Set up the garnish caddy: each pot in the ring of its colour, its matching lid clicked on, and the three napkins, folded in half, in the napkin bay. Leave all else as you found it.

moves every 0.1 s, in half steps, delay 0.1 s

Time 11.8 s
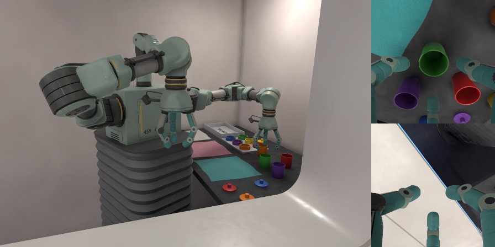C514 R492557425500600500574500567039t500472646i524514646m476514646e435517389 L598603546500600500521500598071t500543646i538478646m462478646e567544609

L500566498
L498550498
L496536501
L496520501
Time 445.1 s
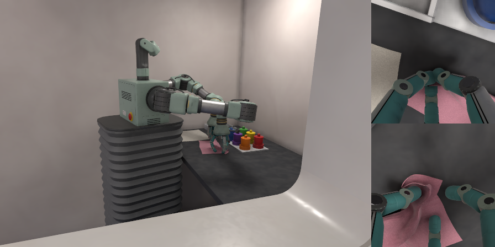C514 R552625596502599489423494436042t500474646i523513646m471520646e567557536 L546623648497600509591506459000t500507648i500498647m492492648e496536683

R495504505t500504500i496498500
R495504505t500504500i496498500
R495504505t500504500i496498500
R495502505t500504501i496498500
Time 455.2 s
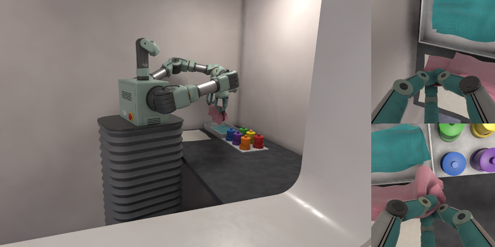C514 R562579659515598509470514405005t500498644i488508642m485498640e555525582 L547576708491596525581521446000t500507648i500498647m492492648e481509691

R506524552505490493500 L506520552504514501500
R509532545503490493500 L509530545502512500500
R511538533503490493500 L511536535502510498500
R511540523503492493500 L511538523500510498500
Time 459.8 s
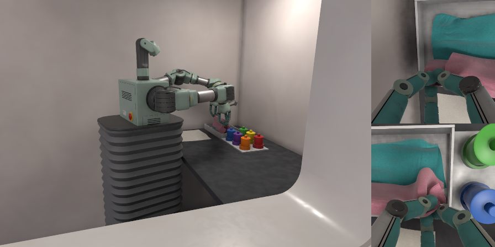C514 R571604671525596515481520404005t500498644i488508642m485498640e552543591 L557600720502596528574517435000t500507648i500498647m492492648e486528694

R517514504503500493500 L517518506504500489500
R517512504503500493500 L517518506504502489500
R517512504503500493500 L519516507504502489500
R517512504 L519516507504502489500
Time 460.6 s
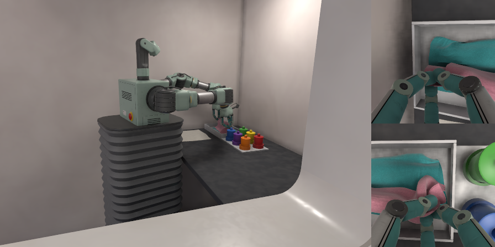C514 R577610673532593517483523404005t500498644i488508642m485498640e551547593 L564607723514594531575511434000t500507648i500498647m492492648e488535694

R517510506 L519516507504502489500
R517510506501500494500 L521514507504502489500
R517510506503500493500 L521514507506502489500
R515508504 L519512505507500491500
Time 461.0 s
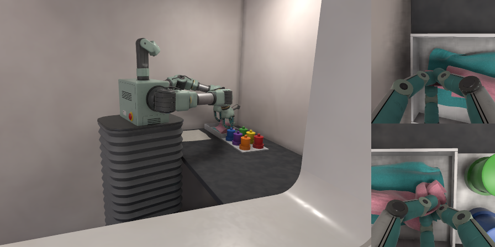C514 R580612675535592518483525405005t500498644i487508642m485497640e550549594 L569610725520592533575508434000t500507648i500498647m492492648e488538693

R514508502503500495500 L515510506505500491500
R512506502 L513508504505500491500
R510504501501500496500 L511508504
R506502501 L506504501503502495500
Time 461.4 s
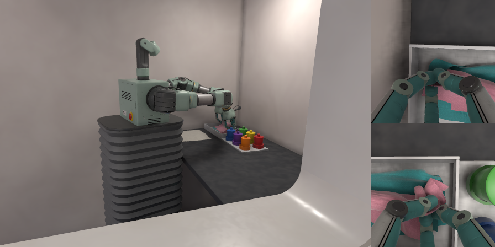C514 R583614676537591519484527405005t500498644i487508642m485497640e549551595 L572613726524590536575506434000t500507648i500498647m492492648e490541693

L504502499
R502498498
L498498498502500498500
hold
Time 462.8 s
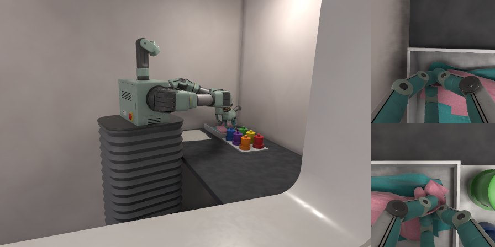C514 R584615677538590519484527405005t500498644i487508642m485497639e548551596 L573614727524590536574507433000t500507648i500498647m492492648e490543692

L483504492499502510500
L483504492499502510500
L483506492498502510500
L485504492498500510500
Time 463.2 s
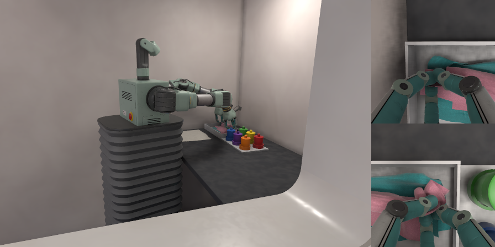C514 R584615677538590519484527405005t500498644i487508642m485497639e548551596 L571616726519592535573510432000t500508648i500498647m492492648e491544690

L485504492498500510500
L485504494499502508500
L485504494499502508500
L487502494
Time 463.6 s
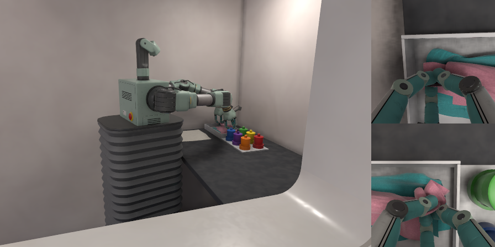C514 R584615677538590519484527405005t500498644i487508642m485497639e548551596 L569617726514593533572513432000t500508648i500498647m492492648e493545689

L489500494499500504500
hold
hold
hold
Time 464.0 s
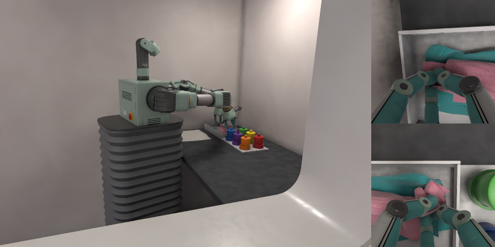C514 R584614677538590519484527405005t500499644i487508642m485497639e548551596 L568618725512594532571515431000t500508648i500498647m492492648e493546688

R497494494 L493492497
R495490495500500502500 L493488495
R493484495 L491480495
R491480493499500504500 L491474495
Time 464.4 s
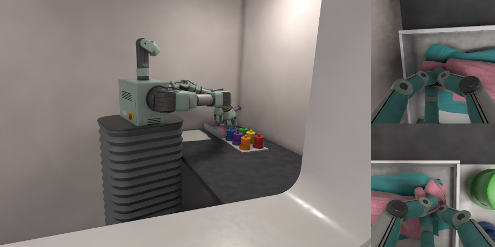C514 R584614676538591519484527405005t500499644i487508642m485497639e548551596 L567617725512594532571515431000t500508648i500498647m492492648e493545688

R489476494499500506500 L491466495
R487470492499500508500 L489462494500498500500
R485466492499500508500 L487456492500498502500
R480462491497500508500 L485450492500498502500
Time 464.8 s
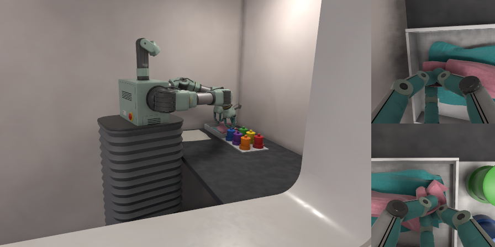C514 R583610676535592519483526405005t500499644i487508642m485497639e548549596 L567612725512594532572515432000t500508648i500498647m492492648e492541690

R476460489497500508500 L482446490501498504500
R474458490497500508500 L480446491501498504500
R470460488497500508500 L476448487499498506500
R470460486497500508500 L474450488499496508500
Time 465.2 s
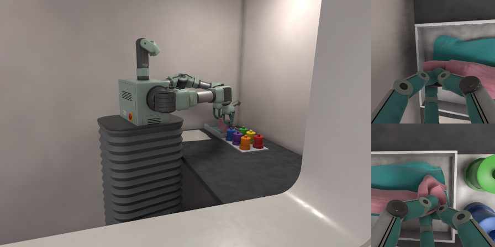C514 R579605675530594517482523404005t500499644i487508642m485497639e549545595 L564604724509594532572516432000t500508648i500498647m492492648e490535691

R468460487497500508500 L470450486498496510500
R467460485497500508500 L470452486498496510500
R467460485497500508500 L470452486498498510500
R463464485498500510500 L468456487498498510500
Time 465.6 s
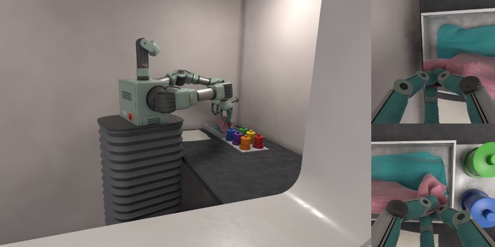C514 R574598673526595515481521404005t500499644i487508642m485497639e550540594 L560597723504595531572519434000t500507648i500498647m492492648e488529692

R459468484498500510500 L465460485498498512500
R455474484497500508500 L463466485496496515500
R453482483497502508500 L465476485496496517500
R451490481497502508500 L465484485494496517500
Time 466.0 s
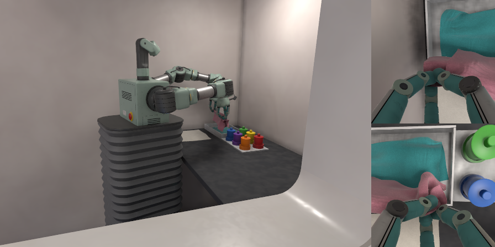C514 R567594671521597514480518404005t500499644i487508642m485497639e550536592 L554591721497595530572523434000t500507648i500498647m492492648e487523692

R451498481495502509500 L465492485494496517500
R449504481495502509500 L465498485494496517500e511514492
R449506481495502509500 L466502487494498517500e511518494
R449508481497502508500 L466506487494498517500
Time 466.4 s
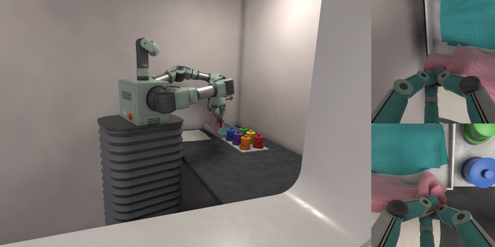C514 R559594669517598512478515404005t500499644i487508642m485497639e551535591 L549590719487595527571528435000t500507648i500498647m492492648e487522691

R451514483497502508500 L466512489494498517500
R456520486497502508500e501528504 L466518489496498517500
R464526489497502508500 L470526490496498515500e506532499
R471530492497502507500 L476530491498500510500e507536503
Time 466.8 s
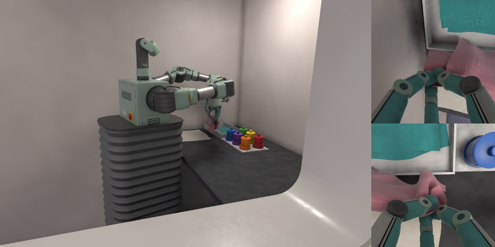C514 R551597667512599510476512404005t500499644i487508642m485497639e552536591 L544592717478595524568533435000t500507648i500498647m492492648e488523691

R481528495 L483530494497500507500
R485526496499500504500 L487526496499500504500
R491520495 L489518496
R493514495 L491514495500502502500
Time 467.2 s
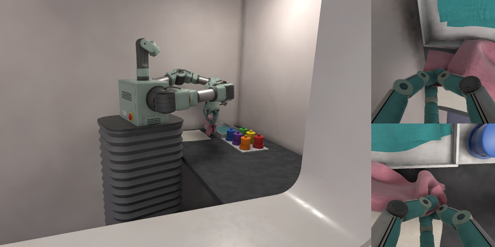C514 R548602666509599508475510404005t500499644i487508642m485497639e552541591 L541597717474594522567534434000t500507648i500498647m492492648e487527692

hold
hold
hold
hold
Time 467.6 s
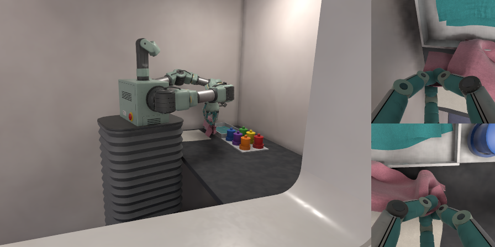C514 R547603666509599508475510404005t500499644i487508642m485497639e552542591 L540599717473594522566535434000t500507648i500498647m492492648e487528693

hold
hold
hold
hold
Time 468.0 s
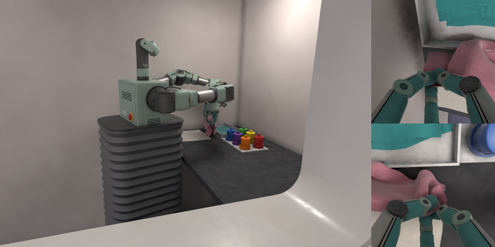C514 R547603666508599508475510404005t500499644i487508642m485497639e552542591 L540599717473594522566535434000t500507648i500498647m492492648e487528693

hold
hold
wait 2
R500498498
R502500500 L500498498
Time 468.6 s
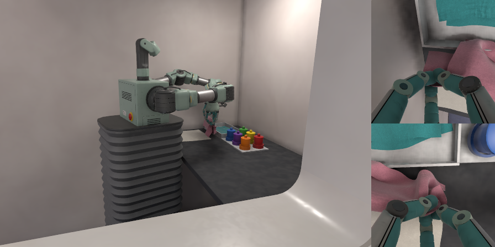C514 R547603666508599508475510404005t500499644i487508641m485497639e552542591 L540599717473594522566535434000t500507648i500498647m492492648e487528693

R506502501502498498500 L504496499502500498500
R510504501 L508496499501500496500
R512506502501498496500 L510496501501502494500
R517508504 L512496502501502492500
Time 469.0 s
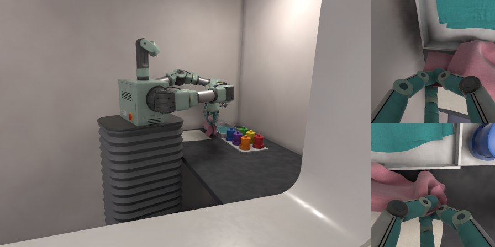C514 R549604667509599509476511404005t500499644i487508642m485497639e552543591 L542599717475594523567534434000t500507648i500498647m492492648e488529693

R517510506501498496500 L515496504503502492500
R521512507501496496500 L519496503502502490500
R523512507501496496500 L521498503504502489500
R525512506501496494500 L521498505504502489500
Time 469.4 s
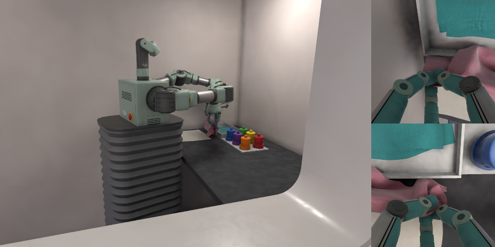C514 R552606668511599509478512403005t500499644i487508642m485497639e551544592 L545599719480595524568531433000t500507648i500498647m492492648e488529693

R525510506501498494500 L521500505504502489500
R525510506503498493500 L523500505502504490500
R525508506503500493500 L523502505502504490500
R525508506 L523502505502502490500
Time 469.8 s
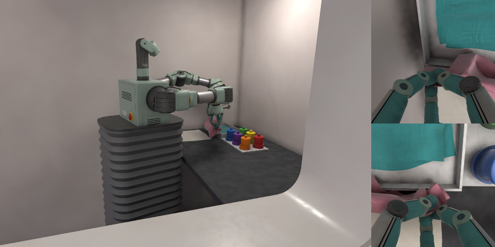C514 R556608670514598510479513403005t500499644i487508642m485497639e550545593 L549599720486596526568528433000t500507648i500498647m492492648e488530692

R527506506501500494500 L523504505504502489500
R527506504501500494500 L523506505504502489500
R529506504503500493500 L523508505504502489500
R527506504503500493500 L521510503504502489500
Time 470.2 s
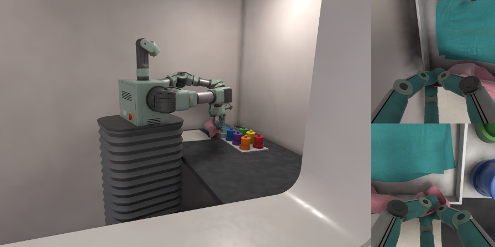C514 R561610671518598511480514403005t500499644i487508642m485497639e550546594 L554601721492596528569526433000t500507648i500498647m492492648e489532691

R529504504503500493500 L521510503504502487500
R527504504503500493500 L521510503504502487500
R527504502503500493500 L521512505502502488500
R527504502503500493500 L521514505502502488500
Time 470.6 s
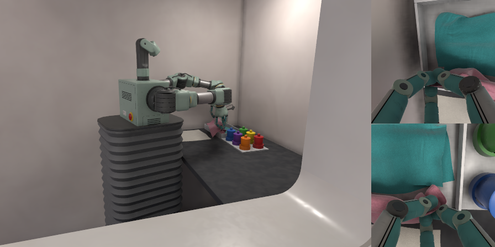C514 R566611673521597512480516403005t500499644i487508642m485497639e549547595 L558603722498595530570522432000t500507648i500498647m492492648e490534691

R527502502503500493500 L521516503502502488500
R527502502503500493500 L521516503504502487500
R525502502503500492500 L521516503504502489500
R525504502 L519516503504502489500
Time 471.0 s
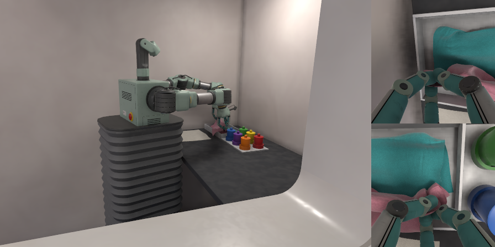C514 R571612674524596514481519404005t500499644i487508642m485497639e549548595 L562606724505595531571518432000t500507648i500498647m492492648e490537691

R525504502501500492500 L519516503502502488500
R525504504501500494500 L519516503504500487500
R525504502501500492500 L519516503504500487500
R525506502503500492500 L519518503504500487500
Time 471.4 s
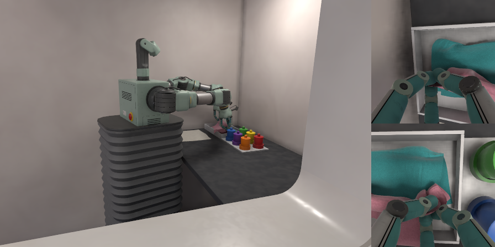C514 R576613675528595514482520404005t500499644i487508642m485497639e548549596 L566609725511594533572515432000t500507648i500498647m492492648e491540691

R523508503503500492500 L519516503504502487500
R523508503503500492500 L518516501504502487500
R520506501 L516516502504500489500
R518504501501500494500 L514514502502500490500
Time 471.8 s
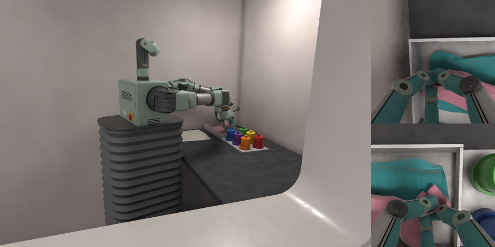C514 R580615676533593515482521404005t500499644i487508642m485497639e547550598 L570612726518592534572511432000t500507648i500498647m492492648e491543691

R514504500501500494500 L512512500503500492500
R512504500 L508508501503500492500
R510502499501500496500 L506506499
R508500497 L502504498501500496500
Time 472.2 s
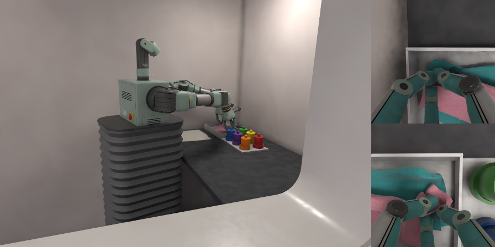C514 R583616677535592515483522404005t500499644i487508642m485497639e546552599 L573615727522591536573509432000t500508648i500498647m492492648e492546690

hold
R499498496 L497498496
hold
hold
hold
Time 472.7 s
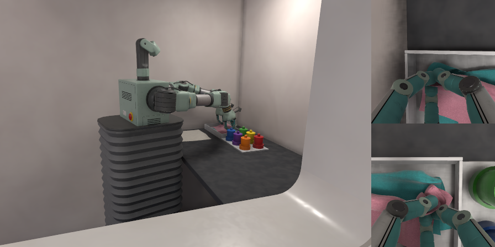C514 R584617677536592515483523404005t500499644i487508642m485497639e545552599 L574616727524590536573508432000t500508648i500498647m492492648e492547690

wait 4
L493494497
hold
hold
L495496495
hold
